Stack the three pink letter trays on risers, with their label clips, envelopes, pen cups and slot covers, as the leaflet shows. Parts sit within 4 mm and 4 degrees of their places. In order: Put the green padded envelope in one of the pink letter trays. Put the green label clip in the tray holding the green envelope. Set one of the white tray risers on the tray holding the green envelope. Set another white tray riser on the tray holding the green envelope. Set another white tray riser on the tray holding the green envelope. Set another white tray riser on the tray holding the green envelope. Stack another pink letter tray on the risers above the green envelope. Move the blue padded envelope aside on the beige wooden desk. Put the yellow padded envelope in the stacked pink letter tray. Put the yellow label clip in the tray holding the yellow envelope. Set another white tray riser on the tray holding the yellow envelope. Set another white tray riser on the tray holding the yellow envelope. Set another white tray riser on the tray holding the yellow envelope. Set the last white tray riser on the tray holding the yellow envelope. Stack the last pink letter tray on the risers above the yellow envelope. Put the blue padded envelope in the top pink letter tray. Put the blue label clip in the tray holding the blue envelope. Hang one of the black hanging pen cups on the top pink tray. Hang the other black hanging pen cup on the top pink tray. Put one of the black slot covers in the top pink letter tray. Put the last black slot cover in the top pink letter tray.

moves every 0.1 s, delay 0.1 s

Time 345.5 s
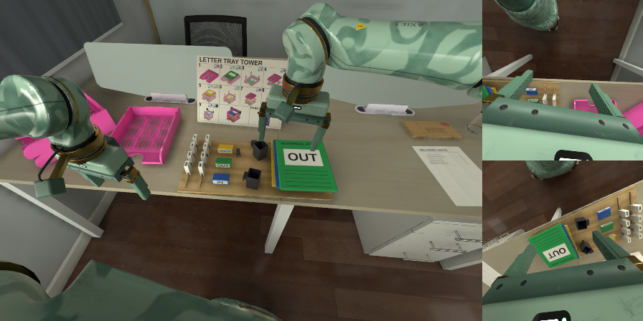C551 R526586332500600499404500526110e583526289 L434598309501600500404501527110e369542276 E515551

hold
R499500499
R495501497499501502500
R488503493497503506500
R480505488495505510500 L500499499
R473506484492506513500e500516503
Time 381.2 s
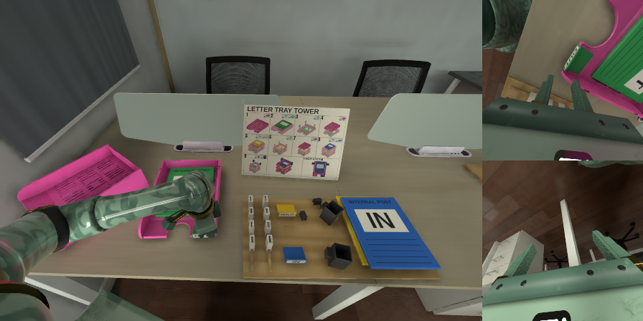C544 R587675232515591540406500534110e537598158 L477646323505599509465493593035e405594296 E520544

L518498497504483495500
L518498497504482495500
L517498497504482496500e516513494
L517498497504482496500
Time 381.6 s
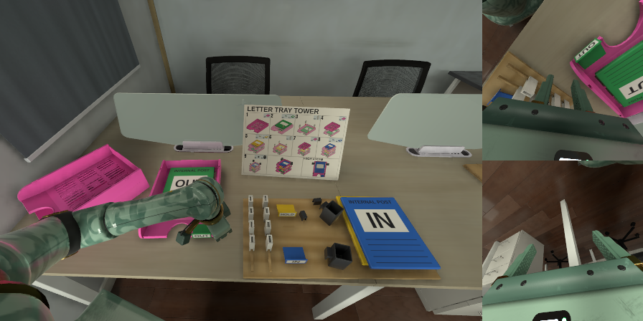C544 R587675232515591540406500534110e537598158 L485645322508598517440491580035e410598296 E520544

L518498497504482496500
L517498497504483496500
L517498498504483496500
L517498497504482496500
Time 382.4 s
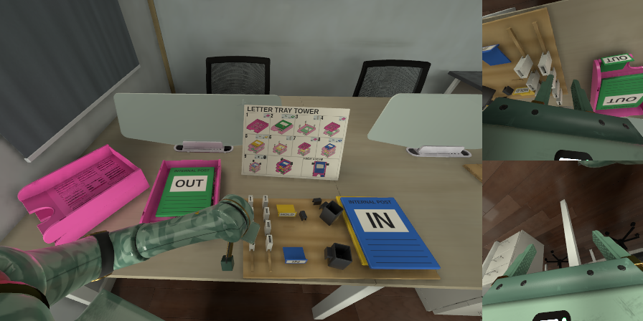C544 R587675232515591540406500534110e537598158 L500643320507594533407494536035e427609290 E520544

L517501497504482496500
L515502497504484496500
L512504498504487496500
L509504499502491498500
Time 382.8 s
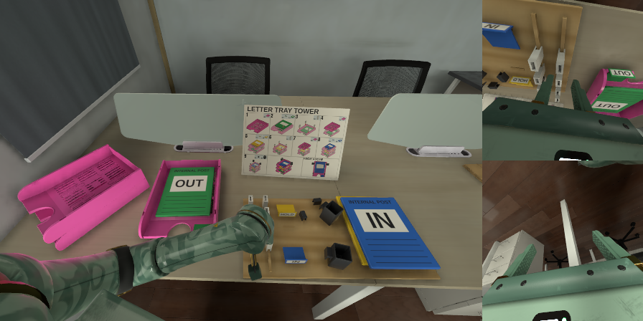C544 R587675232515591540406500534110e537598158 L508643319502592540400498510035e437614284 E520544

L504502499501496499500
hold
hold
hold
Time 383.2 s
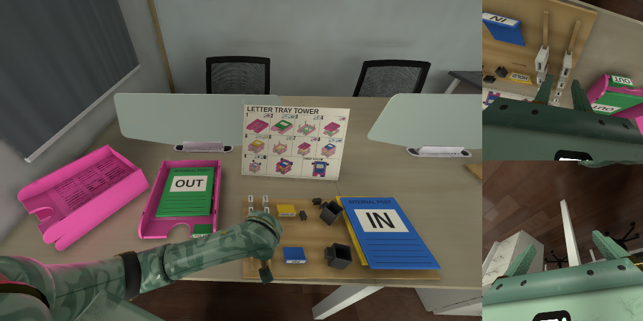C544 R587675232515591540406500534110e537598158 L510645318501591542400500501035e440615282 E520544

hold
L498509504500499500500
L496519507e491495510
L497525505e491495510
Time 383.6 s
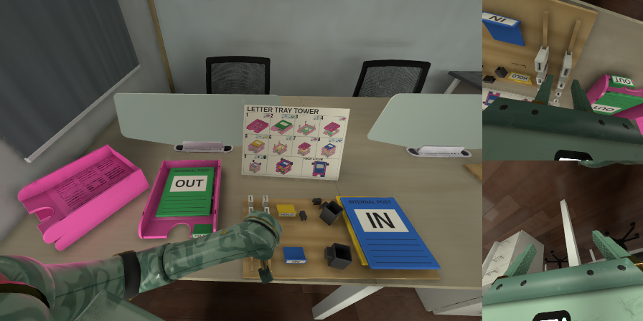C544 R587675232515590540406500534110e537598158 L510646319500591542400500501035e439615282 E520544

L498526502500500500500e493497506
L499523500e496498503
L499518500e497499502
L500509500e499499501
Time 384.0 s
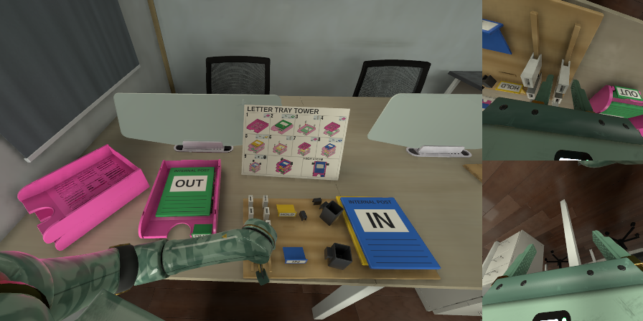C544 R587675232515591540406500534110e537598158 L509657320500591542400500500035e436613285 E520544

hold
hold
L500500499
hold
hold
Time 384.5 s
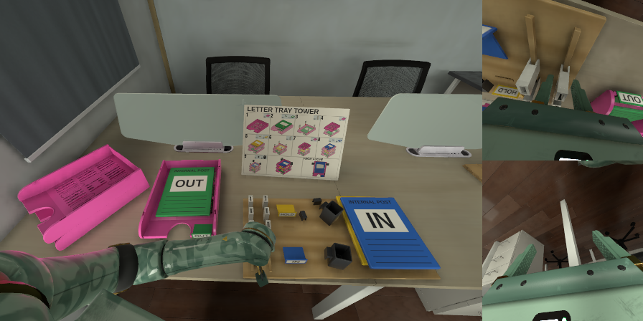C544 R587675232515591540406500534110e537598158 L509660320500591542400500500035e436613286 E520544

hold
L500499500500500500465
hold
hold
hold
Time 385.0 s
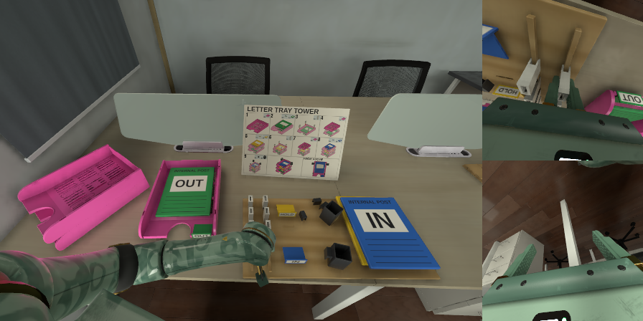C544 R587675232515591540406500534110e537598158 L509659320500591542400500500015e436613286 E520544

L500492500
L500477500
L498464501
L493458505e504502498
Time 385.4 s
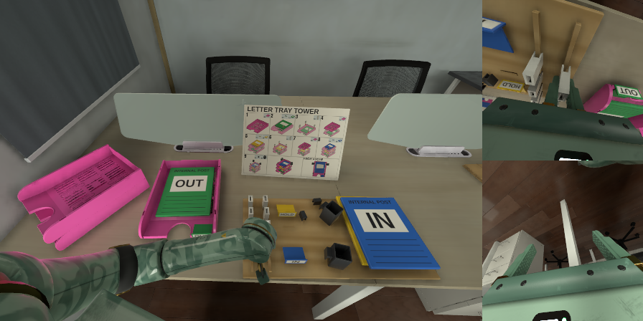C544 R587675232515591540406500534110e537598158 L509655320500591542400500500015e437614285 E520544

L483463514e496499503
L470475525e481493509
L461486532e468487514
L458493535500499500500e463484515
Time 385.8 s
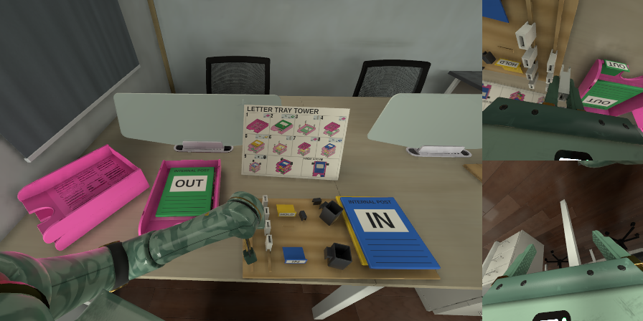C544 R587675232514591540406500534110e537598158 L499639328501591542400500501015e433613286 E520544

L458496535e462482513
L458496535e462480511
L457496535501499501500e464478509
L457496535e467478506
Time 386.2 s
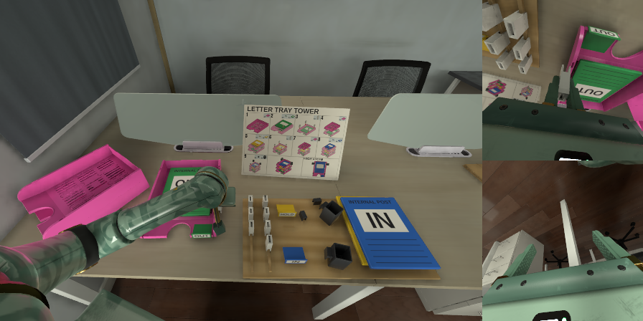C544 R587675232515590540406500534110e537598158 L480638343500591542400500499015e416605292 E520544

L457496535
L458497535
L458498535
L457498535
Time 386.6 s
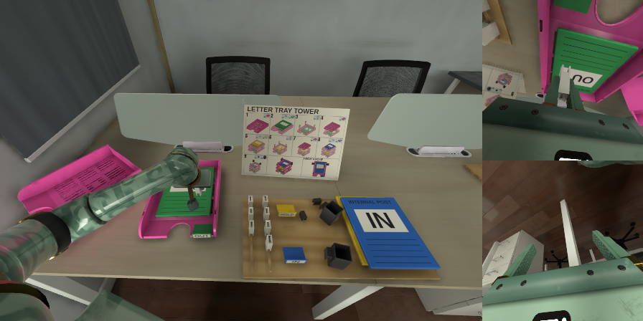C544 R587675232515590540406500534110e537598158 L461637359499591542400500499015e403596294 E520544

L457499535
L456500536501499500500
L456501535
L456502535
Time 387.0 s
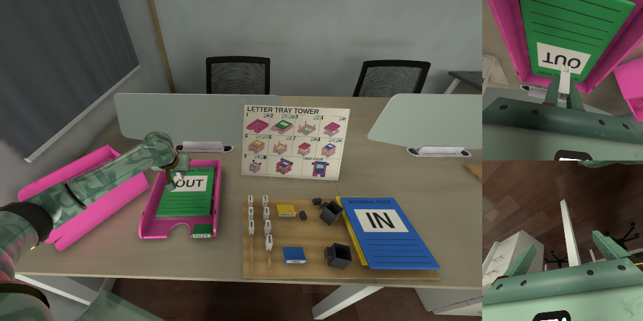C544 R587675232515590540406500534110e537598158 L442637374499591542400500498015e396588295 E520544

L457503536
L457505535501499501500
L461505532
L467505527
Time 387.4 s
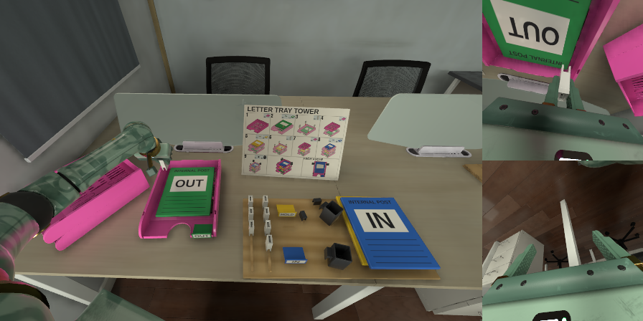C544 R587675232515590540406500534110e537598158 L423640389499591542400500498015e396585298 E520544

L478504517
L491502507
hold
hold
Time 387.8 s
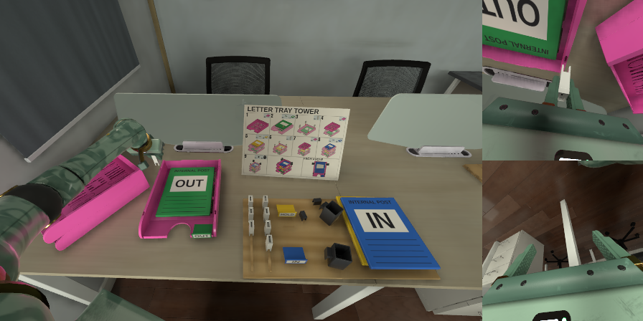C544 R587675232515591540406500534110e537598158 L415641396499591542400500498015e399584302 E520544

L501500499
hold
hold
L500506500
L500513500500499499500
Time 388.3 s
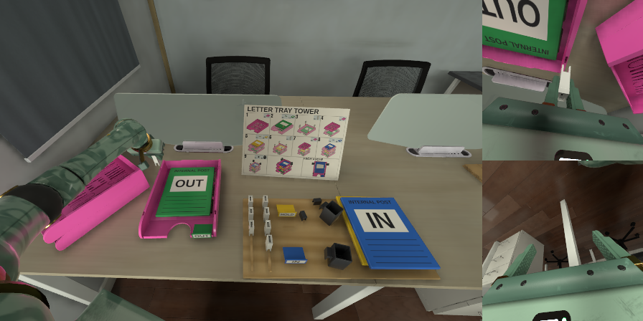C544 R587675232515591540406500534110e537598158 L416641396499591542400500498015e399584302 E520544

L500516499
L500514499
L500507500
L500502500
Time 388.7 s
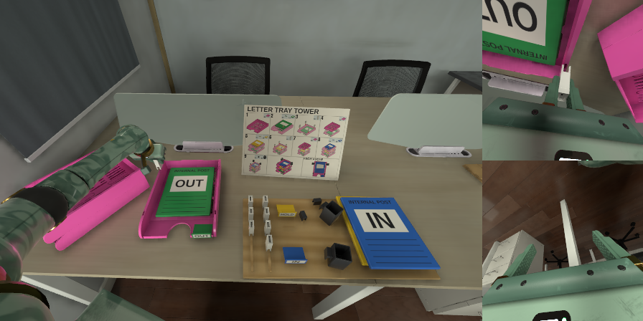C544 R587675232515591540406500534110e537598158 L416647395499591542400501497015e401586302 E520544

hold
hold
hold
L500504500
L500510500
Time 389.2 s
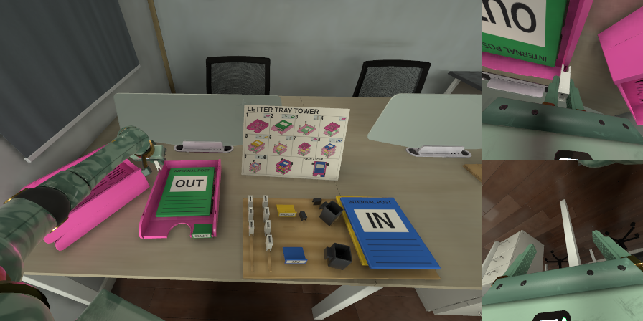C544 R587675232515591540406500534110e537598158 L416648396499591542400501497015e402586302 E520544

L500512499500500501500
L499511499
L500507500
L500502500
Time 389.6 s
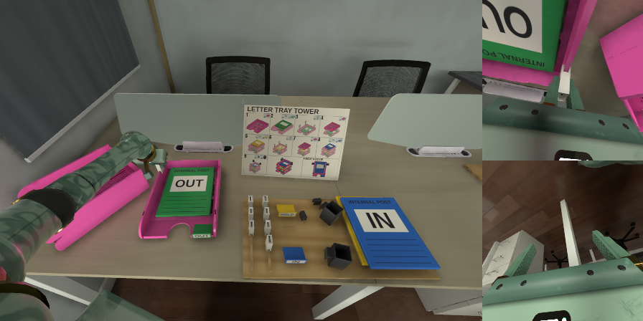C544 R587675232515590540406500534110e537598158 L416653395499591542400500497015e403588302 E520544

hold
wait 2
L500502499500500500521
hold
hold
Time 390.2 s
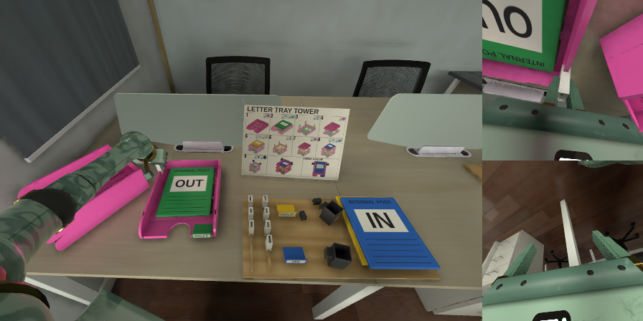C544 R587675232515590540406500534110e537598158 L416653395499591542400500497029e404588302 E520544

hold
L500490500
L500474500
L504463497
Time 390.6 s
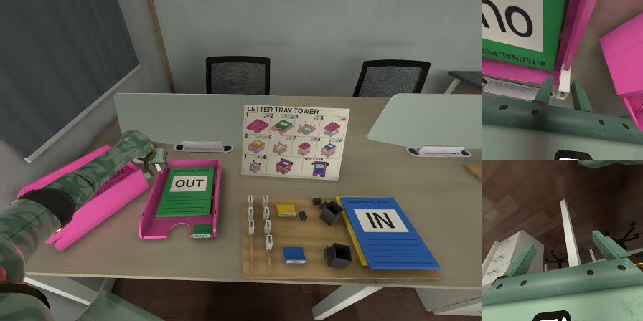C544 R587675232515591540406500534110e537598158 L416651395499591542400500497036e403587302 E520544

L509460493
L519468486499500500500
L533483476
L543493469499501500500
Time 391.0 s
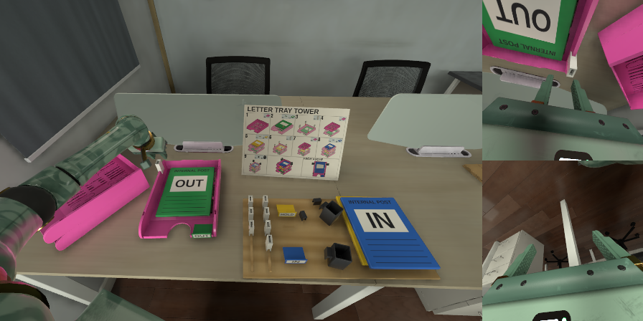C544 R587675232515590540406500534110e537598158 L422635391498591542400500497036e397583300 E520544

L546498468
L546499468
L546500467
L547501466499501499500
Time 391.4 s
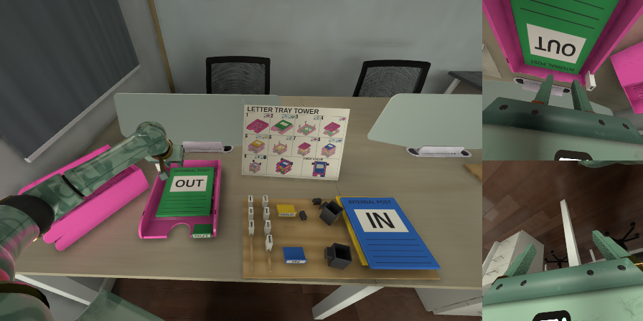C544 R587675232515591540406500534110e537598158 L441634378498591542400499497036e396586297 E520544

L547501466
L547501467
L545502468
L545503468
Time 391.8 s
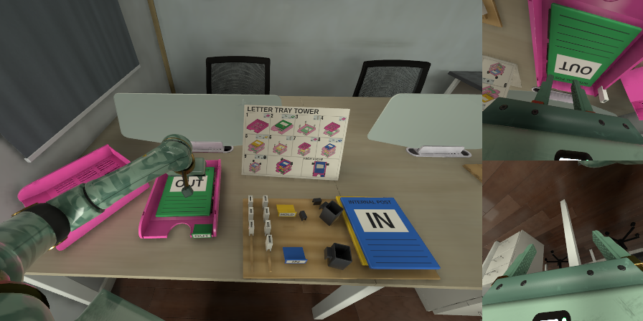C544 R587675232515591540406500534110e537598158 L461634363499591542400500498036e402592297 E520544

L545504468500501500500
L545505468
L544506468
L544507468
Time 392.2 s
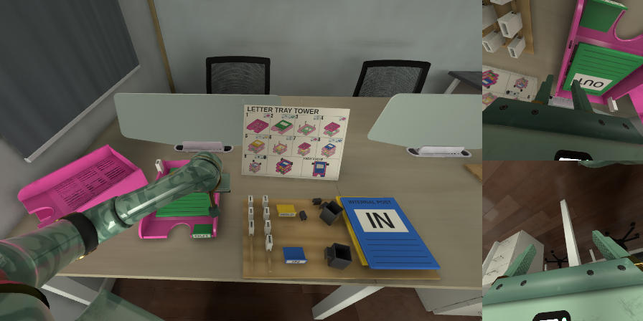C544 R587675232515591540406500534110e537598158 L481635349499591542400499499036e415600296 E520544

L544508469499501500500
L545509468e537515493
L543510469e536512491
L544511469e537511488
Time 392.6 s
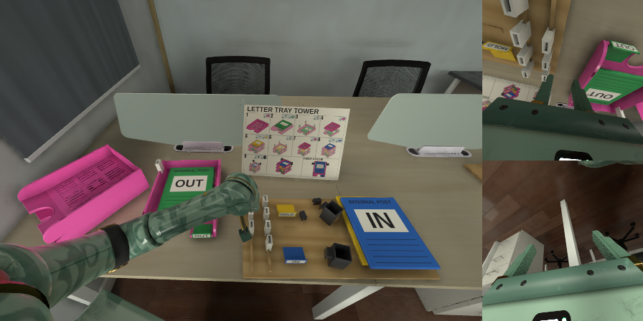C544 R587675232515591540406500534110e537598158 L500639336499591542400499500036e431608294 E520544

L544511468e538510487
L539511472
L533510476500501499500
L522506484
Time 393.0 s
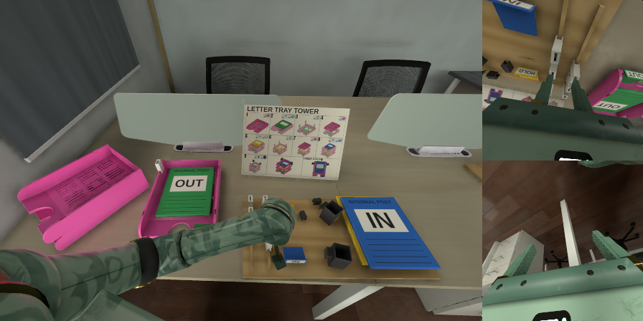C544 R587675232515591540406500534110e536598158 L519643323499591542400499500036e448612288 E520544

L510502493
hold
hold
hold
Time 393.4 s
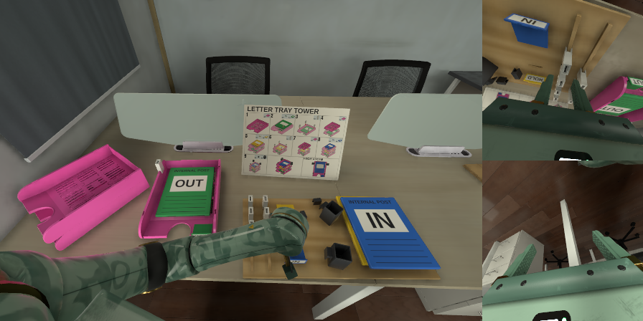C544 R587675232515591540406500534110e537598158 L523645320500591542400500501036e452613286 E520544

hold
L499510500
L499521500
L498526500e493497506
L499525499e493497506
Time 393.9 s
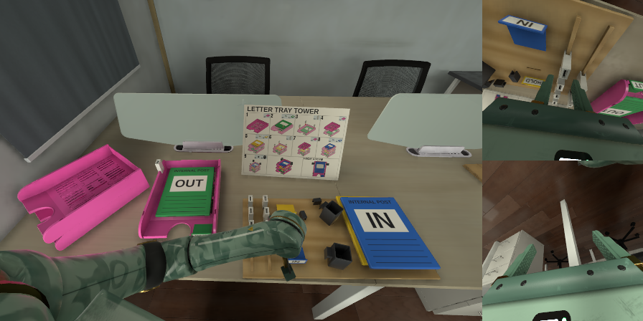C544 R587675232515591540406500534110e537598158 L523649320500591542400500500036e451613287 E520544

L499521499
L500516499
L500509500
hold
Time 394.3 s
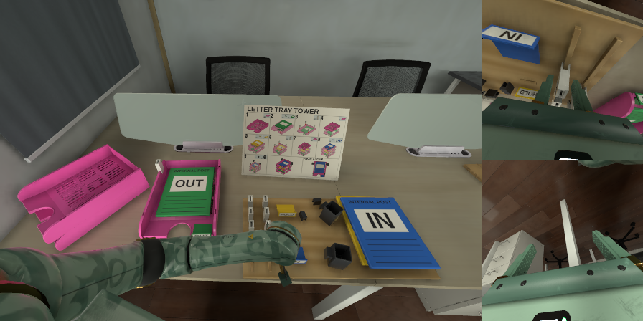C544 R587675232515591540406500534110e537598158 L522659320500591542400500500036e449612288 E520544

hold
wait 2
L500500500500500500464
hold
hold
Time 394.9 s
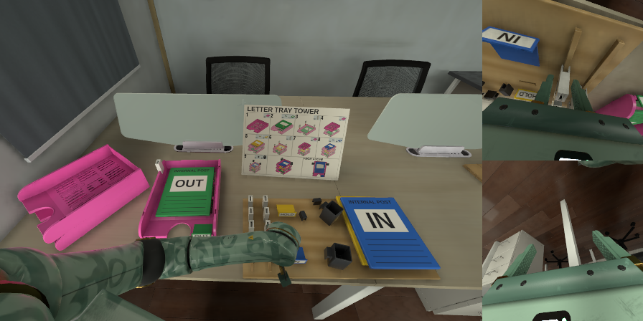C544 R587675232515590540406500534110e537598158 L522659320500591542400500501036e449612288 E520544

hold
L499491500
L500476499
L497464500499500500500
